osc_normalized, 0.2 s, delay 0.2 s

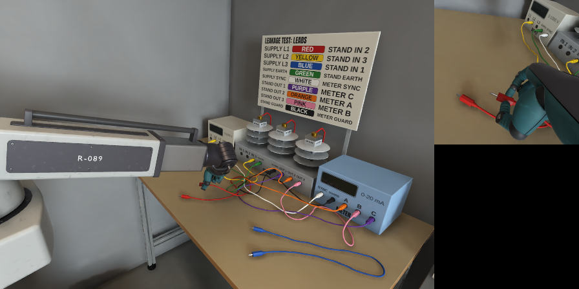R 631 -12 51, -25 27 -93, 82 57 -5, 0, tips 18 36 104, 20 59 104, 7 32 69, -8 28 64, -17 31 56. Base. Camera 65 -572 557, 70 61 -38, 66 -75 1

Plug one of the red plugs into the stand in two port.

[0.058, -0.010, 0.016, 0.000, 0.000, 0.000, 1.00, 0.000, 0.000, 0.000, 0.000, 0.000, 0.000, 0.000, 0.000, 0.000, 0.000, 0.000, 0.000, 0.000, 0.000, 0.000, 0.000, 0.000, 0.000]
